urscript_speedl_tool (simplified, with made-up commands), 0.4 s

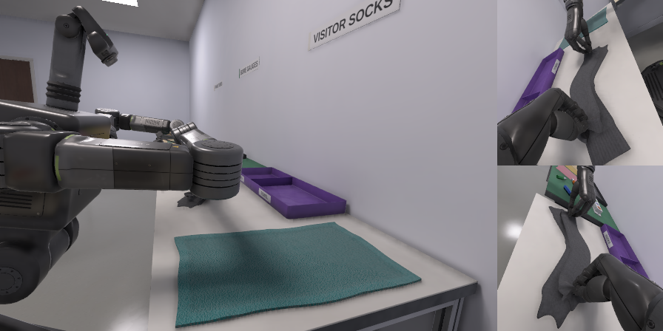R -176 243 827, 1 100 3, 16 -3 99, 0, tips 14 39 126, 20 51 126, 4 51 126, -13 50 122, -28 52 109. L -265 241 1079, 3 100 -3, -73 4 68, 0, tips 15 -38 125, 21 -51 126, 4 -50 126, -13 -50 123, -28 -52 110. Base. Camera 1109, 1 18 98, 100 -4 0

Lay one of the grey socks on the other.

right: speedl(in_tool([0.047, -0.001, 0.052, -0.01, -0.01, -0.06]), a=5)
right: rq_move(115)
right: set_thumb([-0.002, -0.084, 0.005])
right: set_index([0.000, 0.060, 0.001])
right: set_middle([0.000, 0.065, -0.001])
right: set_ring([0.001, 0.053, -0.004])
right: set_little([0.003, 0.053, -0.003])
left: speedl(in_tool([0.028, 0.051, 0.053, -0.01, 0.00, -0.05]), a=5)
left: rq_move(119)
left: set_thumb([-0.001, 0.073, 0.006])
left: set_index([0.001, -0.067, 0.001])
left: set_middle([-0.001, -0.061, 0.002])
left: set_ring([0.002, -0.054, -0.004])
left: set_little([0.004, -0.059, -0.003])
set_base([0.000, 0.000, 0.000])
